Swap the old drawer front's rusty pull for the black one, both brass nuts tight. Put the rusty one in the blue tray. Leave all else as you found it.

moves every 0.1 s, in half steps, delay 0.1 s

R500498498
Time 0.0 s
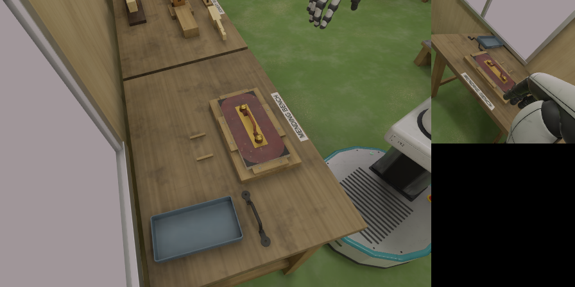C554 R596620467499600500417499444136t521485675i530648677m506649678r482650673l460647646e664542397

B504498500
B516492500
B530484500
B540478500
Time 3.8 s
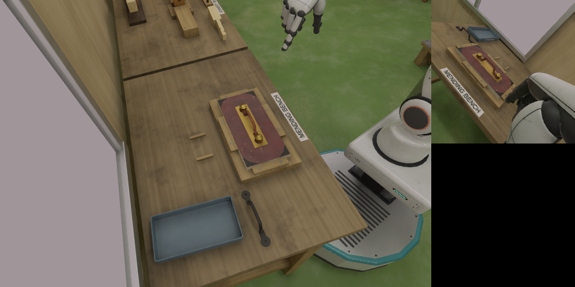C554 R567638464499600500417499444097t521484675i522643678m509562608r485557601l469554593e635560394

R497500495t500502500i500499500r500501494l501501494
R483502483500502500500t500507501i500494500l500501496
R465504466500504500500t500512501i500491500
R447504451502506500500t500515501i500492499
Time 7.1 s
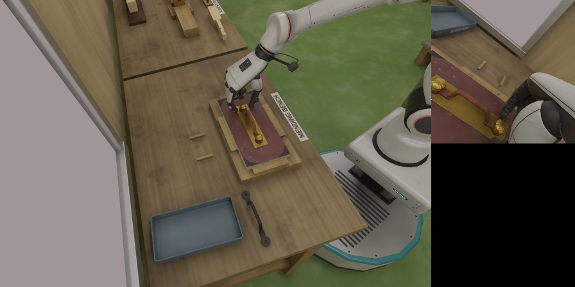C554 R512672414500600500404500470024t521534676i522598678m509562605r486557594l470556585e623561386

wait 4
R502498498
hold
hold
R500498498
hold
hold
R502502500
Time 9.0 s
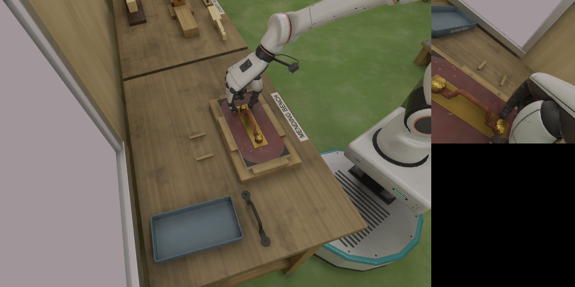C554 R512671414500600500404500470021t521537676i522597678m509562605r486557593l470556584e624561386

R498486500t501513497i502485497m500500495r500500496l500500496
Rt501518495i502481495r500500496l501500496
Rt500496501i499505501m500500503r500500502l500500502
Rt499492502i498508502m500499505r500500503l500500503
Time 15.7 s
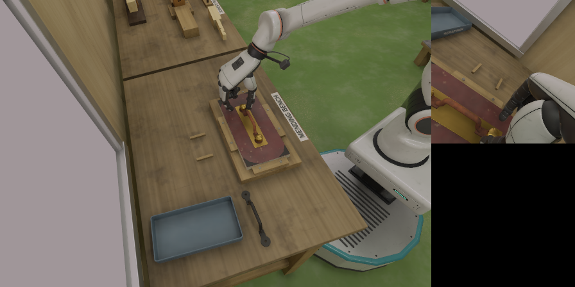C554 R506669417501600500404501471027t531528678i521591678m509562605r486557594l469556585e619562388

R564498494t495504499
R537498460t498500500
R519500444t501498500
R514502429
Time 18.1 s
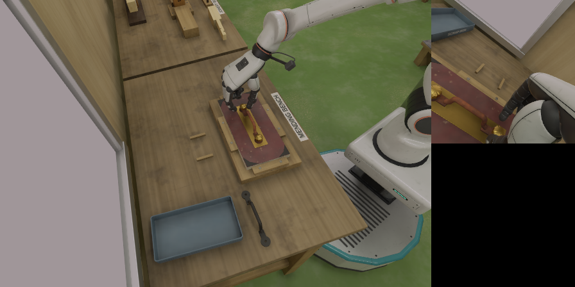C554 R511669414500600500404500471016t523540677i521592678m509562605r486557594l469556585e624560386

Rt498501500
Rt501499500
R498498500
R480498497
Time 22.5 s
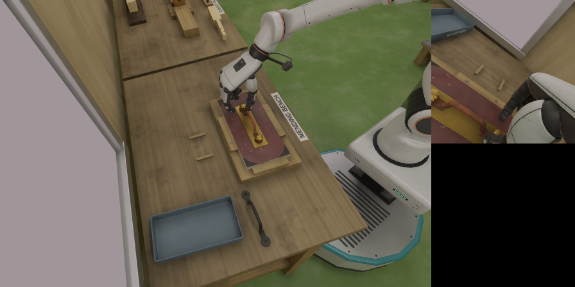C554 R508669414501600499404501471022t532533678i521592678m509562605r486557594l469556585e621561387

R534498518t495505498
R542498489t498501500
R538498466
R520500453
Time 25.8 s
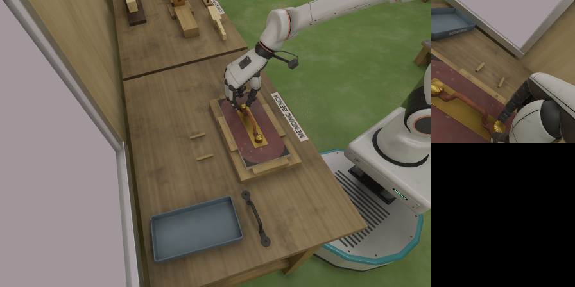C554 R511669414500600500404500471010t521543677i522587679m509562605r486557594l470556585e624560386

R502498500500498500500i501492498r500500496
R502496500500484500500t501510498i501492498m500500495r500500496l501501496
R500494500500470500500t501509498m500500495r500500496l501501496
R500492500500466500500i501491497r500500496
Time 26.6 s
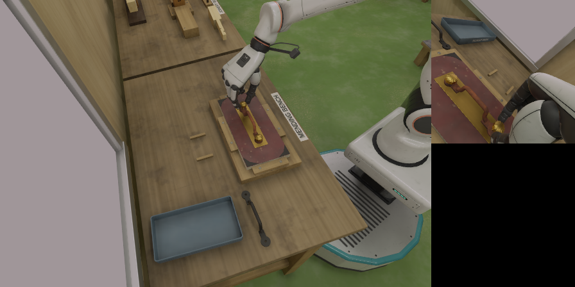C554 R512666415500600500416500446008t521545676i522586678m510562595r486557584l470558576e619562389

R487492540
R486504546m500501497r500502498l500501498
R489514543
R493522527m500502498r499502499l500501499
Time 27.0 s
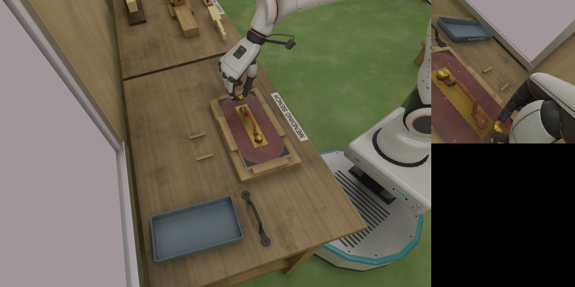C554 R509665424500600499416500446008t521545676i522586678m510562590r486559581l469559573e614565395

R497528516
R499526506r499502499
R502518500
R502508498
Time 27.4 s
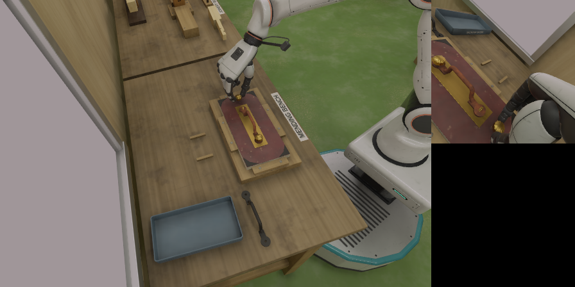C554 R508671427500600499416500446009t521545676i522586678m510564589r485561580l469560573e611567397

hold
R502498498502498500500
hold
hold
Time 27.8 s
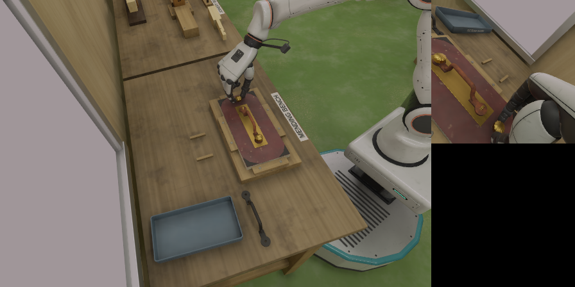C554 R508671427500600500416500445009t521545676i522586678m510564589r485561580l469560572e612567397

R500500498t501507498i501493498
R500502498t500502500i500498500
R502500498t500499500i500501500
R502496498t500499500i500502500
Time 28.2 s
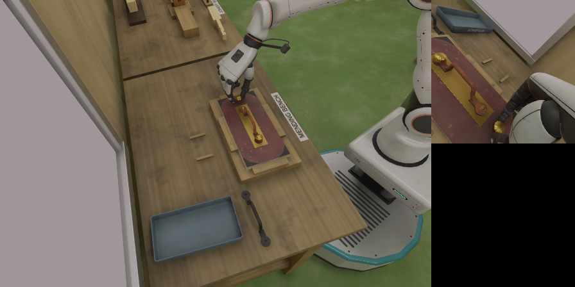C554 R508671427500600500416500445011t521543677i522586678m510564589r485561580l469560572e611567397

R500484498t500499500i499503500
R500468498t500498500i499503500
R504454488500502500500t500495500i499506500m500499503r500499502l500499502
R508448475t501496500i500505500r500500505l500500504
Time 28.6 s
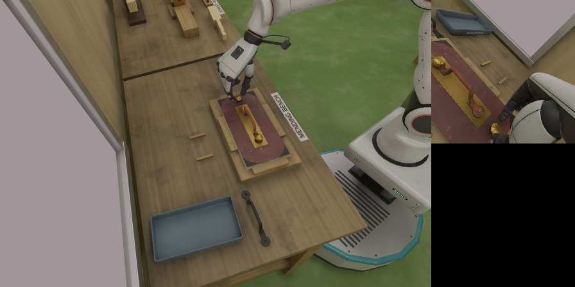C554 R508666426500600500416500446015t521540677i521591678m510564589r485561580l468560573e614565395

R516450452500506500500m499498510r500499506l501498505
R522460429500512500500m499499506r500499504l502497508
R527472411500514500500m500497507r501496506l502496505
R531482402500516500500m500498505r500498506l500499503
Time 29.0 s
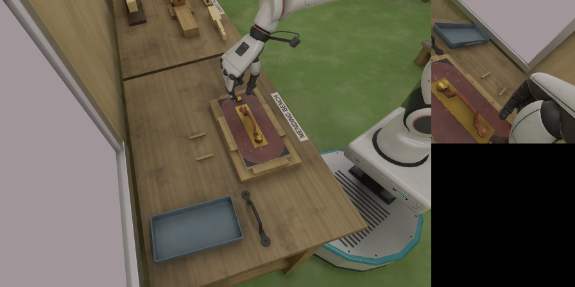C554 R512657412500600500412500452018t522538677i522595678m509561598r486559587l470556581e625560386

R533492400500518500500m500499505r500498505l500500503
R530496404500518500500r500500503
R526500415500516500500m500501502r500500502
R525504423500512500500m500501502l501499501
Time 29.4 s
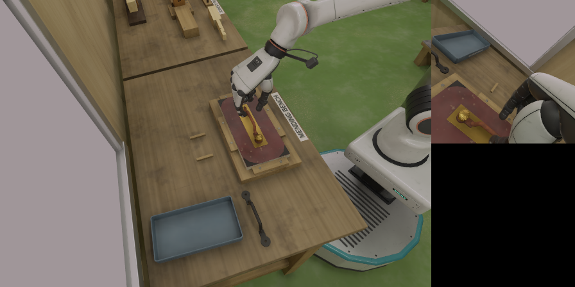C554 R519656391500600501406500465018t522538677i522595678m509560602r486557593l469556584e640558377

R521512433498510500500r500500501
R517518448498508500500m499501502
R512526465m499501502
R507526481m500501502
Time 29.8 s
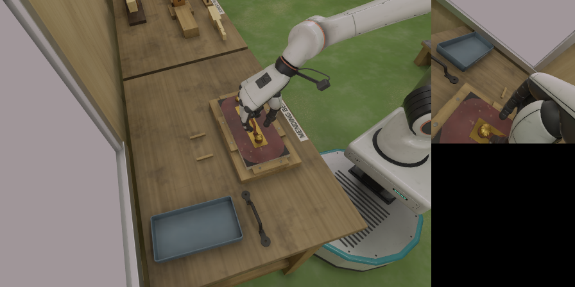C554 R522661379500600500404500471018t522538677i522595678m509561604r486557594l470555585e646558375

R503518492m500501501
Rt499500500
hold
hold
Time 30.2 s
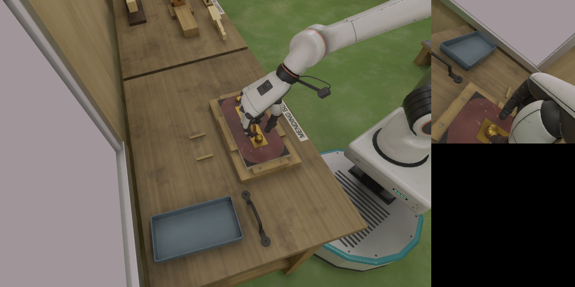C554 R523663378500600500404500470019t521538677i522595678m509561605r486557594l470555585e645558375

hold
R500514500
R498530500
R498534500
R500526500
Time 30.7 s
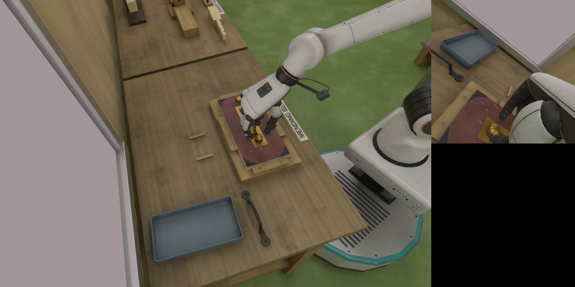C554 R523666378500600500404500471019t521538677i522595678m509561605r486557594l470555585e644558375

R502514500
hold
hold
Rt500503500i499497500
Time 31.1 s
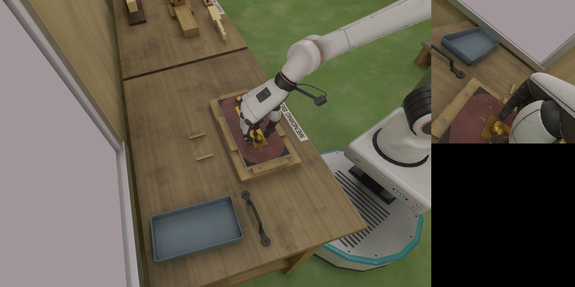C554 R522670378500600500404500470019t521538677i522595678m509561605r486557594l470555585e642558376

R504496501t501505499i500495499m500500499
R524498504t500502500i499498500m500501500
R542500503i500499500
R539500482m500500501
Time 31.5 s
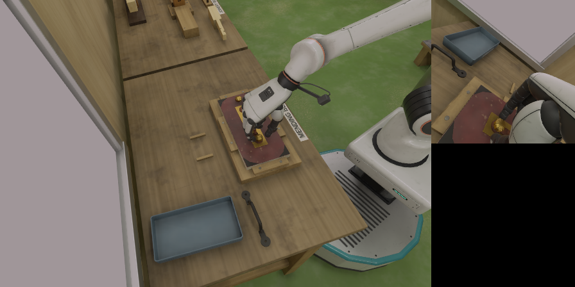C554 R526669379499600500404499471020t521541677i520601680m509562605r486557594l470555585e647558375

R523504461i501489498
R472504459i501485498
R428500470
R435500503500500500500i500500499
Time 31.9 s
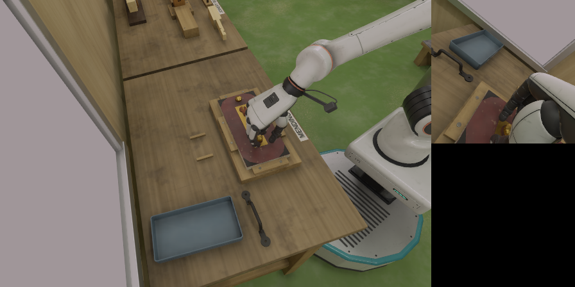C554 R522670371500600500404500471014t521540677i522589678m509561605r486557594l470555585e642558376

R466498537i500502500
R483496554
R490498561i500502501
R527498557t482504499
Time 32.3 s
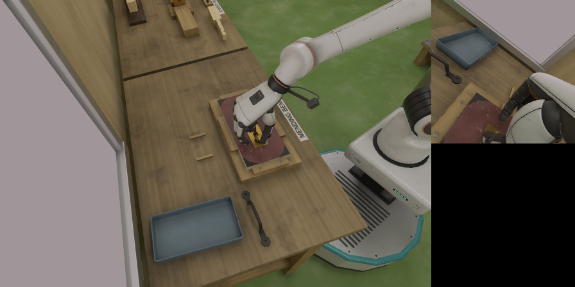C554 R518670379501600499404501471025t536530678i522591678m509562606r486557594l470555585e637558377

R562496541t482513498
R563498496
R534498463t501501500
R522502443i501496499
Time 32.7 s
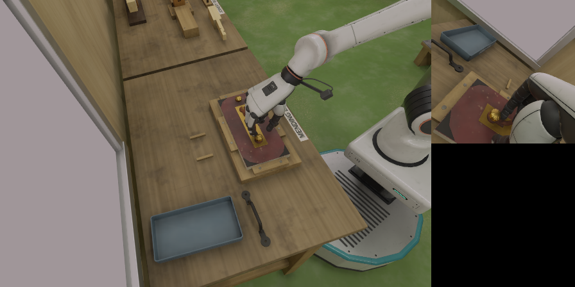C554 R527669382498600500404498472019t519542676i520603680m509562606r486557594l470555585e647558375

R517504436t503499500i502487498
R476500449t501499500i502483497
R430498470
R436500506i499500500
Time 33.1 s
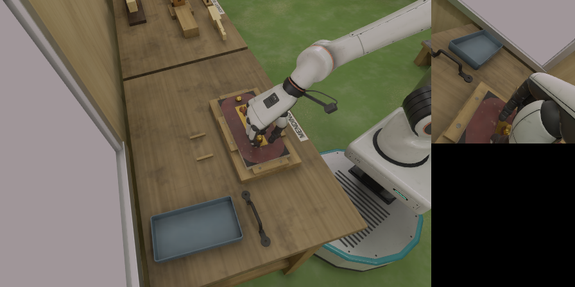C554 R522670371500600501404500471013t521541676i522589677m509561606r486557594l470555585e643558375

R465500539i499503501
R483496556
R490498561i500501500
R527498557t486502500
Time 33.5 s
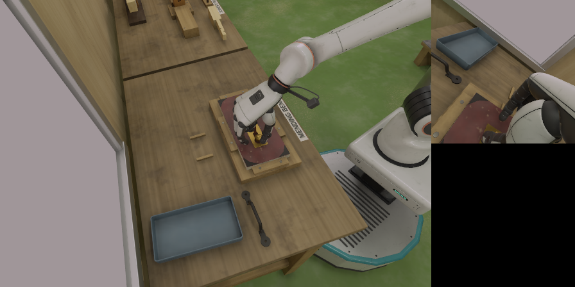C554 R518670378501600499404501471025t537530678i521592678m509562606r486557594l470555585e637558377

R564496543t484511499
R563498498t494506499
R536498463t498502499
R522502441
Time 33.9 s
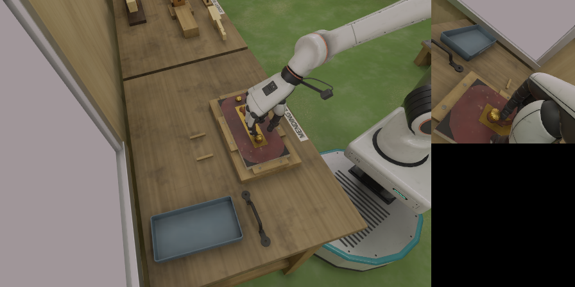C554 R527669382498600500404498472019t520542677i520603680m509562606r486557594l470555585e648558375

R517504436t501499500i502488498
R476502449i503482497
R430498470
R434500505i499500500
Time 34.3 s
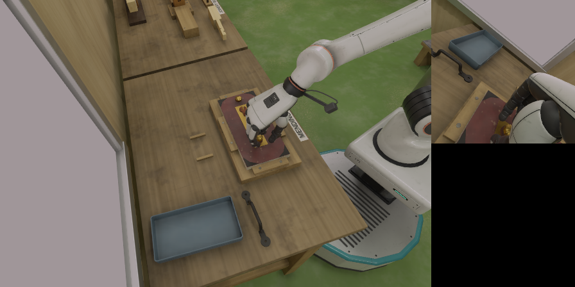C554 R522669371500600501404500471013t521541676i522589677m509561606r486557594l470555585e643558375

R467500539i499503501
R483496556t498501500
R490498561
R527496557t488503500
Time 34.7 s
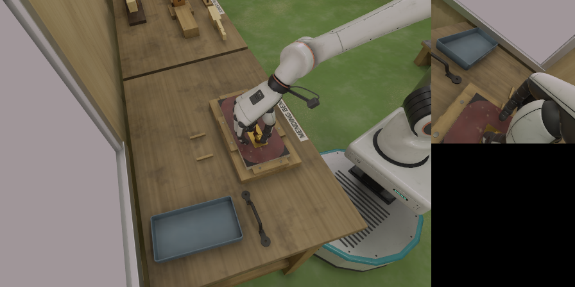C554 R518670377501600499404501471021t538534678i522591678m509562606r486557594l470555585e637558376

R564496541t485513498
R563498496t494506498
R536500463t497502499
R522502443t500499500
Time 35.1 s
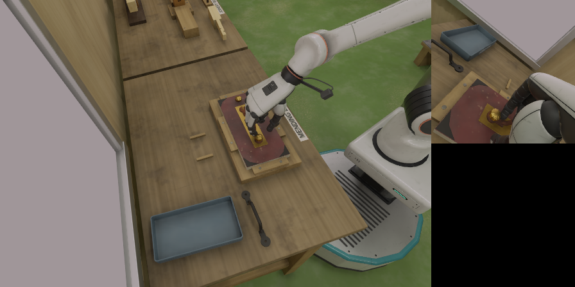C554 R527669382498600501404498472019t520542676i520603680m509562606r486557594l470555585e648558375

R517502436i502487498
R476500449i502482497
R430500470
R436500506i499500500
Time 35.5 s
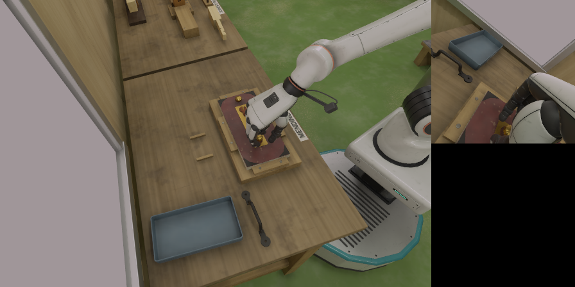C554 R522669371500600501404500471013t521541676i522589677m509561606r486557594l470555585e643558375

R465500539i500503501
R483496556t498501500
R490496561
R527496557t488503500
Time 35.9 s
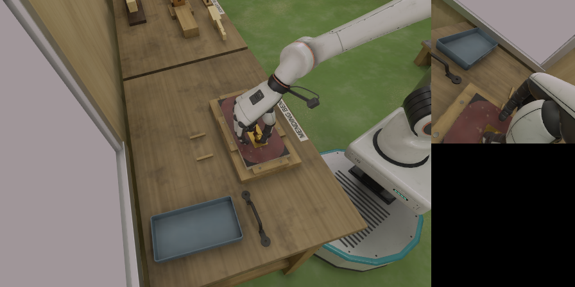C554 R518670379501600499404501471026t536529678i522591678m509562606r486557594l470555585e637558377

R564496543t485513498
R563500498t494506499
R535500461t497502499
R522500441
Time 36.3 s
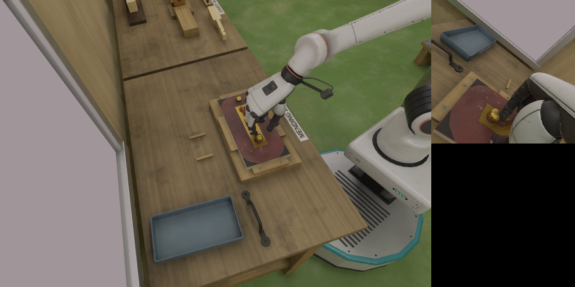C554 R527669383498600501404498472017t520542677i520598679m509562606r486557594l470555585e646558375

R517502436t502499500i502488498
R476502451i502483497
R430500470
R436500506i499500500
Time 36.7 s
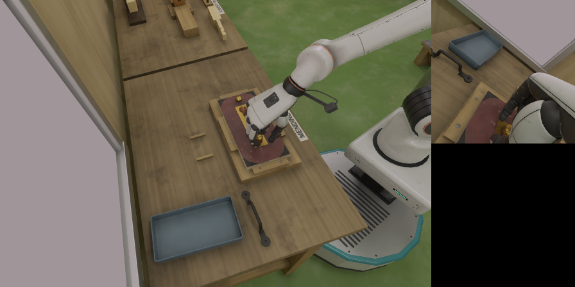C554 R522669371500600501404500471013t521541676i522589677m509561606r486557594l470555585e643558375

R467498539i499503501
R483496556
R490498561
R529496558t481503500
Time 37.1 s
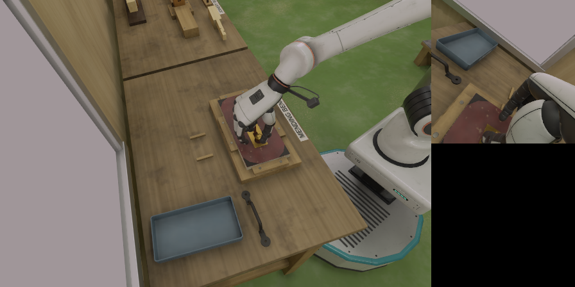C554 R518670378501600499404501471025t539531678i521592678m509562606r486557594l470555585e637558377

R563496545t480511499
R563498498t494506499
R535500461t501501500
R522500443
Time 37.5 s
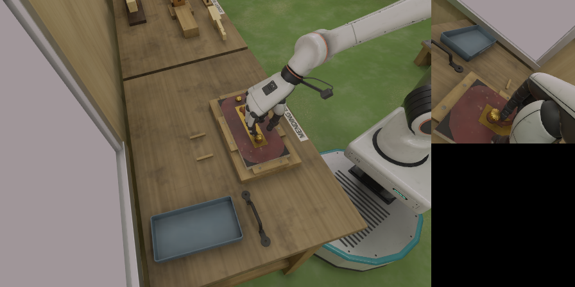C554 R527669382498600500404498472020t519541677i520603680m509562606r486557594l470555585e648558375

R516504438i502487498
R476502451t501500500i502483497
R432498470i501491498
R436500506i500499500
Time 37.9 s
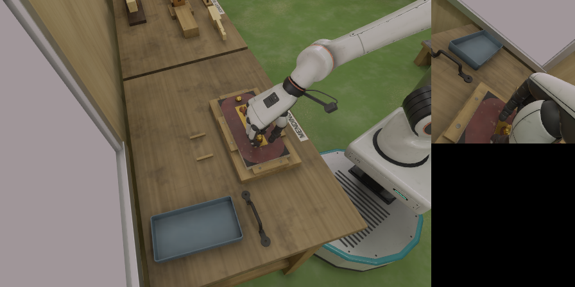C554 R522669371500600501404500471013t521541677i522589677m509561605r486557594l470555585e643558375

R467500539i500503501
R483496556
R490496561
R529496560t481503499
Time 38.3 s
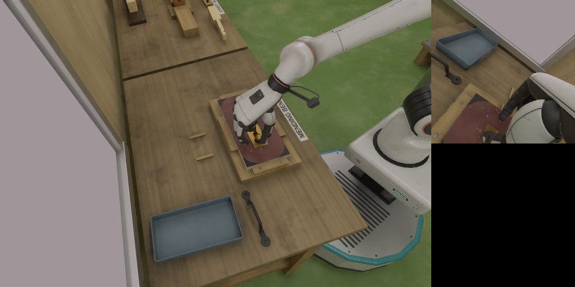C554 R518669378501600499404501471025t538531678i522592678m509562606r486557594l470555585e637558377

R563496545t481511498
R563500498t494506498
R530500464t501501500
R492502462t502500500
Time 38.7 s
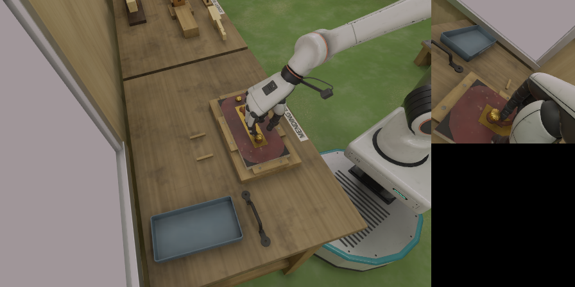C554 R527668382498600500404498472019t519542676i520601680m509562606r486557594l470555585e647558375

R472504475i502489498
R475500490i501489498
R490498498i500495499
R500498500i499500500
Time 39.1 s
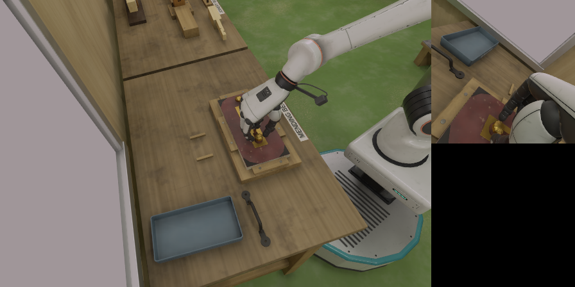C554 R522669378500600500404500471013t521541676i522590678m509562606r486557594l470555585e643558376

hold
Ri500502500
hold
Ri500501500
R502498502
hold
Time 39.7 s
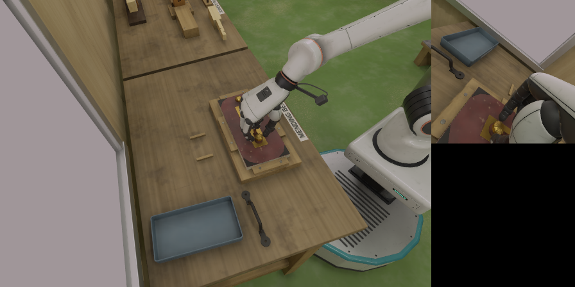C554 R522669378500600500404500471014t521541676i522591678m509562606r486557594l470555585e643558376

hold
R500500500
hold
R512500502
R536498506
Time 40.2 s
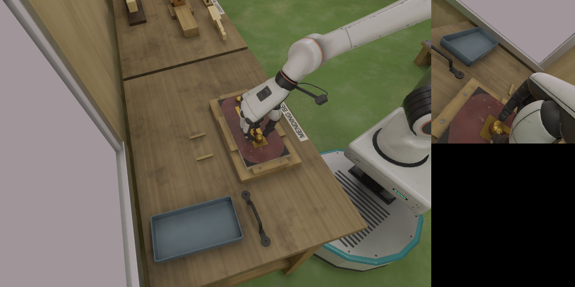C554 R523669379500600500404500471014t521541676i522592678m509562606r486557594l470555585e643558375

R544498493
R536502467
R499504455i501485498
R446502461i501485498
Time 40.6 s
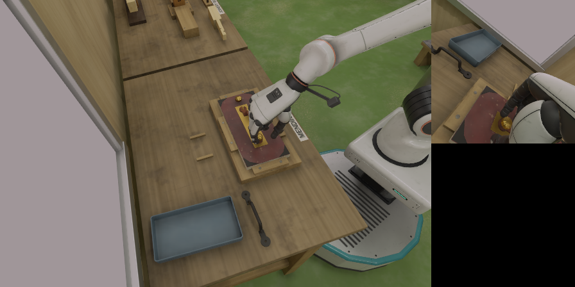C554 R529669375499600500404499471017t521541676i521597679m509561606r486557594l470555585e650558374

R425500486i500497499
R452500522i500501500
R478498549i500503500
R482496560
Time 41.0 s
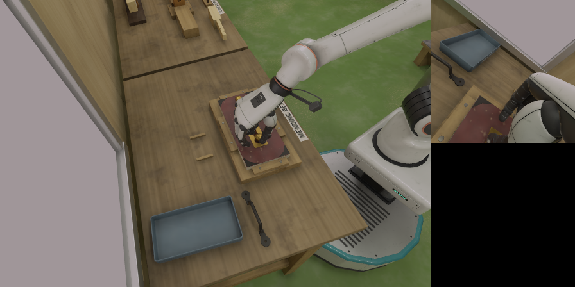C554 R518669375501600499404501471016t535539677i522590678m509562606r486557594l470555585e638558376

R506498560t490502500
R552498555t482507500
R568496519t486512498
R548500478t495503499
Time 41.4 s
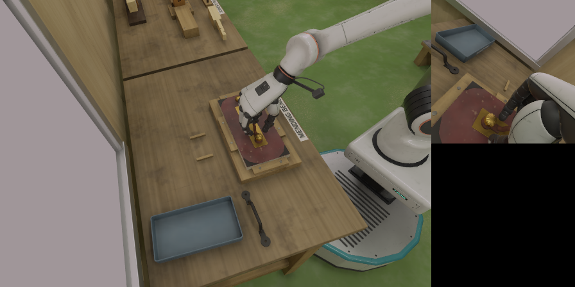C554 R526669384499600500404499471015t521541677i522592678m509562606r486557594l470555585e645558375

R526500452t500500499
R523504437i501493499
R500504441t502499500i502484498
R448500459i502484498
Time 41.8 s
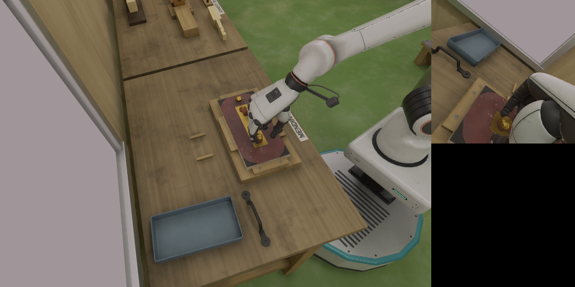C554 R528669374499600500404499471015t521541676i521594678m509561605r486557594l470555585e649558375

R429500486i500496500
R456502523i499501500
R490498549i499503500
R502496561
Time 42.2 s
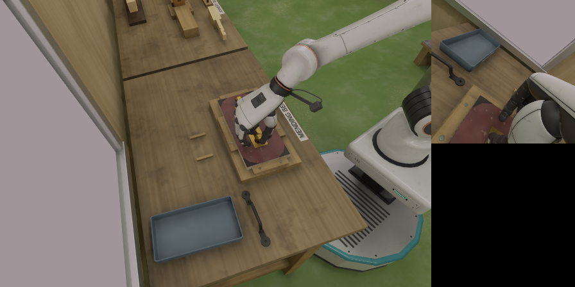C554 R519669375501600500404501471016t533539677i522590678m509562606r486557594l470555585e639558376

R513498557t490502500
R524498536t489509499
R538500504
R542498479t499501500
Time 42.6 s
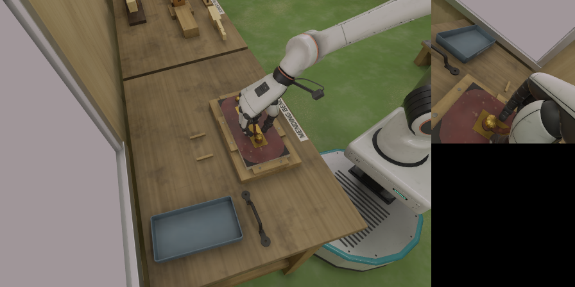C554 R523669383500600500404499471014t521541677i521591678m509562606r486557594l470555585e641558376

R531498461t501499500
R513502447
R492504452i502489499
R472502471i501492499
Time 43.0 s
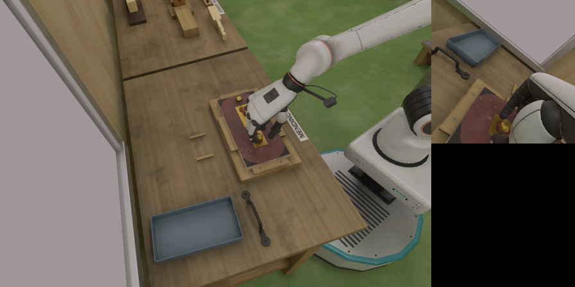C554 R526669374499600500404500471015t521541677i521593678m509561605r486557594l470555585e647558375

R462500496i500498500
R460498522i499501500
R473498540
R491498553
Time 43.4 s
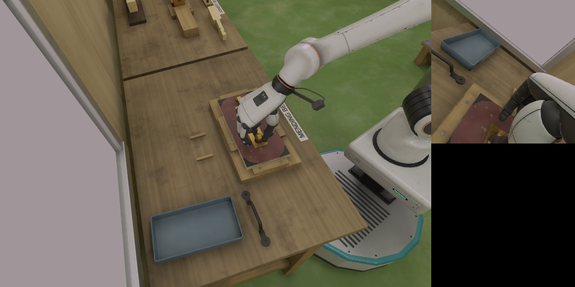C554 R519669376501600500404501471022t527533678i521591678m509562606r486557594l470555585e639558376

R508498550t493509498
R526498529t496510498
R540500503t499503499
R542498479t501500500
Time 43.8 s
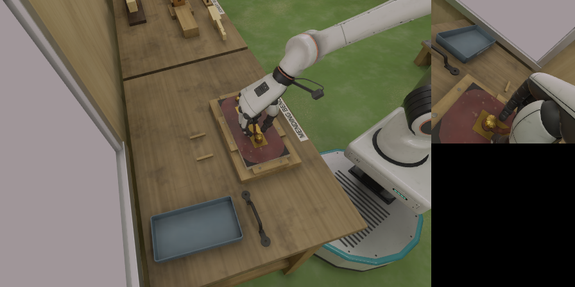C554 R524669383499600500404499471012t520543676i521592678m509562606r486557594l470555585e643558376

R531500459
R511502447t501498501i501495499
R491504454i502489498
R474500471i501492498
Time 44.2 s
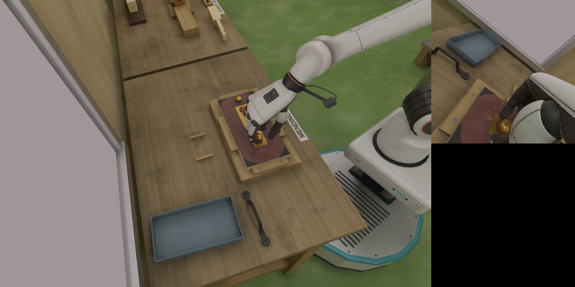C554 R527669375499600500404499471016t521541677i521594678m509561606r486557594l470555585e648558375

R462498496i500498500
R458498521i499501501
R479500531
R511498530t497504499
